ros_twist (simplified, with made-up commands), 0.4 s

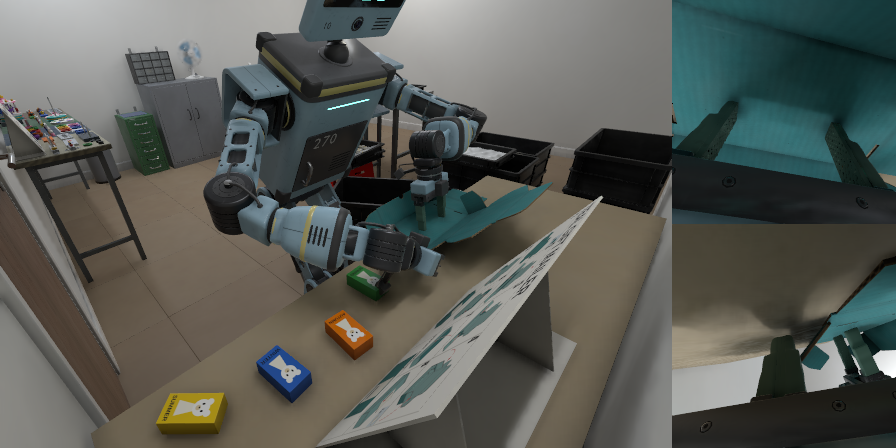R 565 -152 23, -1 84 -54, -100 -1 0, 0. L 464 14 16, 18 0 -98, -1 100 0, 88. Base. Camera 869 -717 478, -64 58 -50, 69 72 -5

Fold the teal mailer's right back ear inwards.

right_twist: {linear: {x: -0.125, y: 0.084, z: 0.041}, angular: {x: 0.00, y: -0.01, z: -0.03}}
right_gripper: {position: 0.000}
left_twist: {linear: {x: 0.000, y: 0.000, z: 0.000}, angular: {x: 0.00, y: 0.00, z: 0.00}}
left_gripper: {position: 0.088}
cmd_vel: {linear: {x: 0.000, y: 0.000}, angular: {z: 0.000}}
